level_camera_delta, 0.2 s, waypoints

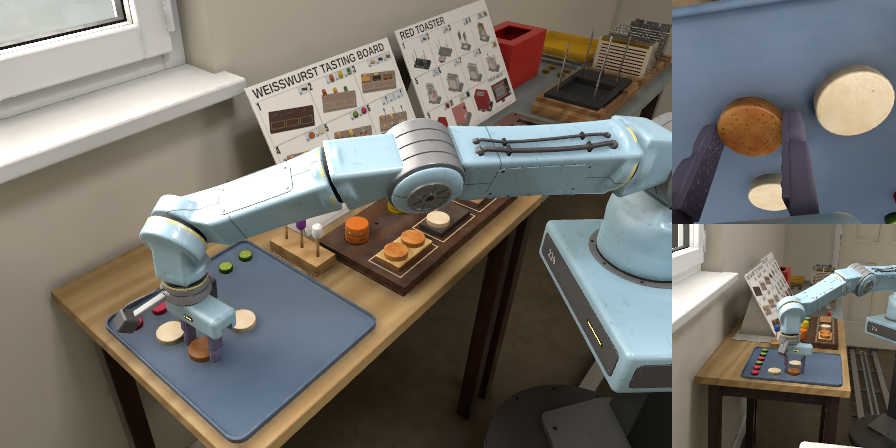R -214 627 592, -4 100 -6, -81 0 59, 43. Camera 647, 0 57 82, 100 0 0

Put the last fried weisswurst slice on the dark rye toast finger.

R500492500500499500499
